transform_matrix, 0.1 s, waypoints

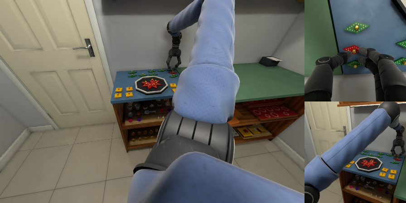R 373 -1102 839, 1 0 -100, 88 47 1, 18, tips 0 -21 176, 15 20 178, -15 20 178. Base. Head -64 39. Camera 90 -86 1271, 34 -69 -63, -90 -44 0
matrix: -0.467 0.884 0.008 0.373 0.885 0.467 0.003 -1.102 -0.001 0.009 -1.000 0.839; gripper: 0.018; thumb: 0.000 -0.021 0.176; index: 0.015 0.020 0.178; middle: -0.015 0.020 0.178
base: 0.000 0.000 0.000
head: -1.112 0.680

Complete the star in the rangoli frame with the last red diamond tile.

matrix: -0.445 0.895 0.004 0.371 0.895 0.445 -0.006 -1.108 -0.008 0.001 -1.000 0.832; gripper: 0.017; index: 0.015 0.019 0.178
base: 0.000 0.000 -0.001
head: -1.096 0.680
